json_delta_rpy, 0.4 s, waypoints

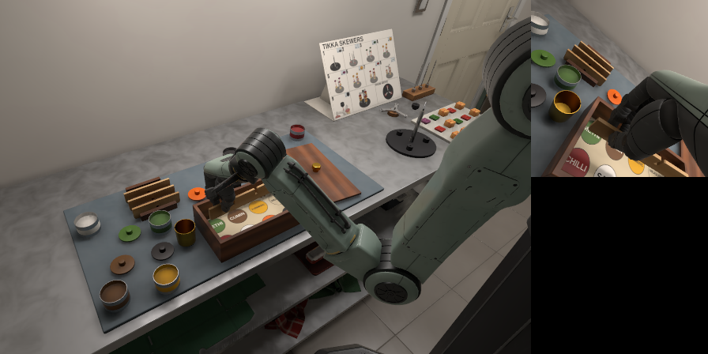R 532 -64 125, 1 -6 -100, 81 -58 4, 0, tips 19 46 148, 32 65 150, 7 66 150, -14 52 68. Base. Camera 255 468 704, 24 -73 -64, -94 -35 5

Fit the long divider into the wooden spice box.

{"arm": {"position": {"x": 0.8, "y": -0.3, "z": -8.9}, "rotation": {"roll": -1.4, "pitch": -1.9, "yaw": -1.1}, "thumb": {"thumb_x": 3.0, "thumb_y": 23.3, "thumb_z": -9.4}, "index": {"index_x": -4.0, "index_y": -13.0, "index_z": -5.0}, "middle": {"middle_x": -0.5, "middle_y": -11.5, "middle_z": -5.9}, "ring": {"ring_x": 0.0, "ring_y": 0.1, "ring_z": 0.0}}}
